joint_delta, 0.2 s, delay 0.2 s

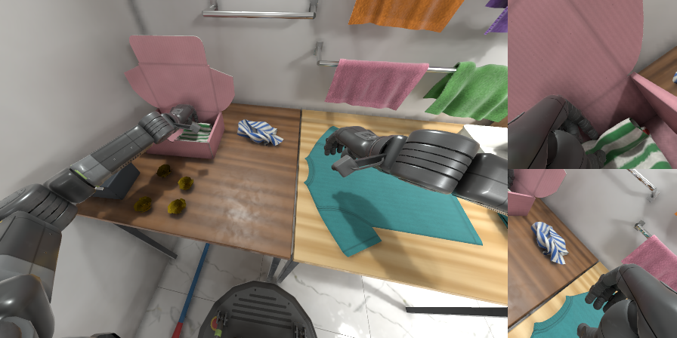R joints 87 56 -72 133 45 -73 63, 488 -141 901, 25 8 -97, 93 27 26, 27, tips 15 25 124, 21 68 125, 4 68 125, -12 68 121, -27 70 109. L joints 64 52 -57 86 26 -38 48, 702 337 808, 46 1 -89, -89 -1 -46, 7, tips 15 -31 124, 15 -63 126, 6 -44 74, -10 -40 66, -21 -40 59. Torso joints 177. Base. Head 8 42. Camera 161 12 1251, 61 10 -79, 14 -99 -2

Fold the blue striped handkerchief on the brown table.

R500500500500500500500499t500501500i500500500m500500500r500500500l499500500 L558526495537607427441500t500500500i500500500m500500500r500500500l501500499 B500500500
